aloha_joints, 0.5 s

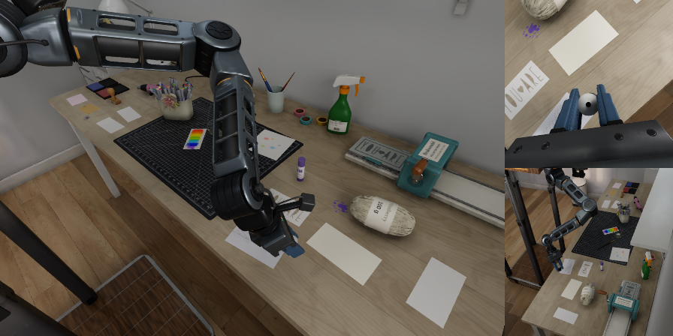R joints 23 79 112 107 136 81 -108, 535 -510 96, 41 -25 -88, -54 -84 -1, 27. Torso joints 375. Camera 256 -692 624, 51 54 -67, 68 -73 -6
[0.401, 1.380, 1.961, 1.861, 2.375, 1.405, -1.893, 0.29, 0.375]

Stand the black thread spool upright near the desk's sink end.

[0.520, 1.317, 1.978, 1.596, 2.402, 1.177, -1.659, 0.23, 0.374]
